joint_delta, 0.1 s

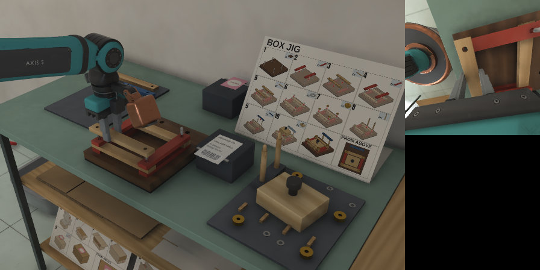R joints 11 -13 118 0 75 88, 503 -86 107, 0 0 -100, 99 -16 0, 29. Base. Camera -252 -759 730, 74 40 -54, 47 -88 -1

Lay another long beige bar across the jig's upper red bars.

R500502505500493500490 B500500500
